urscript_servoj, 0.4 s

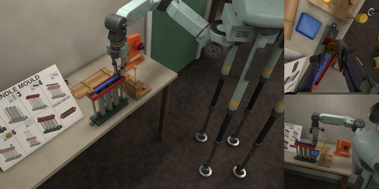R joints 33 116 -84 95 -64 92 167, 700 161 234, 0 1 -100, -98 22 0, 24. Torso joints 609. Base. Camera 525 1042 1003, 5 -69 -73, -100 -8 1
servoj([0.5837, 2.0192, -1.4711, 1.6665, -1.1118, 1.6139, 2.9075])
rq_move(203)
set_torso([0.609])
set_base([0.000, 0.000, 0.0000])

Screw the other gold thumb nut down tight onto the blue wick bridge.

servoj([0.5762, 1.9673, -1.4286, 1.6615, -1.1565, 1.6628, 2.4756])
rq_move(172)
set_base([0.000, 0.000, -0.0002])
